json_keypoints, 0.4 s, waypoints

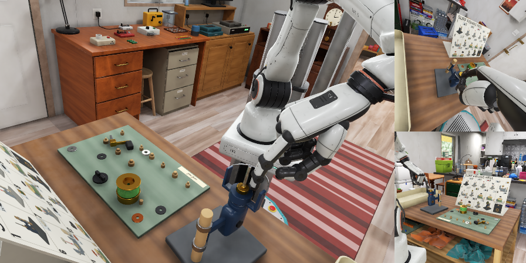R 543 148 187, -6 14 -99, 39 -91 -15, 0, tips 46 111 134, 41 156 172, 8 57 91, -14 53 84, -31 53 78. Base. Camera 1015 96 520, -79 -30 -53, -43 89 15
{"arm": {"points": [549.9, 131.6, 305.5, 539.0, 157.0, 188.3, 546.8, 138.8, 185.4], "thumb": [46.3, 110.6, 133.9], "index": [40.8, 155.5, 172.4], "middle": [7.5, 56.9, 90.9], "ring": [-13.9, 53.2, 83.6], "little": [-30.9, 53.3, 77.5]}, "base": [0.0, 0.0, 0.000]}

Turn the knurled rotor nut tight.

{"arm": {"points": [573.6, 128.2, 305.0, 562.5, 153.5, 187.8, 570.4, 135.4, 184.8], "thumb": [46.3, 110.9, 133.9], "index": [40.6, 155.6, 172.3], "middle": [7.6, 56.9, 90.9], "ring": [-14.0, 53.4, 83.2], "little": [-30.6, 53.3, 77.4]}}
